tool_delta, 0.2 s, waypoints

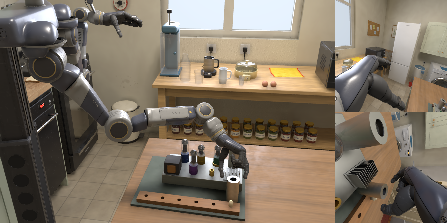R 217 677 934, -6 79 -60, 100 1 -9, 42, tips 15 7 124, 15 85 125, 7 44 74, -10 41 66, -22 39 60. L -175 286 1520, 67 55 -50, -73 38 -57, 96, tips 15 12 123, 21 -106 124, 4 -106 125, -13 -107 122, -28 -104 102. Base. Camera 797, -1 42 91, 100 2 0

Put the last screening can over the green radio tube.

R507500511500500500494t500504500i500495500m500500500r500500499l500500500 L500500500500500500500 B500500500
